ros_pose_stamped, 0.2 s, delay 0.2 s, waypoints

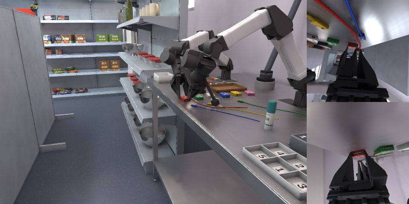R 512 61 13, -5 70 -71, -100 -7 0, 34. L 513 156 37, 14 -74 -66, 98 18 0, 10. Camera 890 1012 304, -23 -93 -30, -97 24 -1
right_pose: {position: {x: 0.5124, y: 0.0605, z: 0.0131}, orientation: {x: -0.675, y: 0.632, z: 0.277, w: 0.260}}
right_gripper: {position: 0.0344}
left_pose: {position: {x: 0.5130, y: 0.1557, z: 0.0365}, orientation: {x: 0.583, y: 0.701, z: -0.262, w: 0.316}}
left_gripper: {position: 0.0097}

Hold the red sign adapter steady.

right_pose: {position: {x: 0.5125, y: 0.0606, z: 0.0136}, orientation: {x: -0.672, y: 0.636, z: 0.277, w: 0.261}}
right_gripper: {position: 0.0249}
left_pose: {position: {x: 0.5092, y: 0.1457, z: 0.0261}, orientation: {x: 0.582, y: 0.702, z: -0.261, w: 0.317}}
left_gripper: {position: 0.0004}
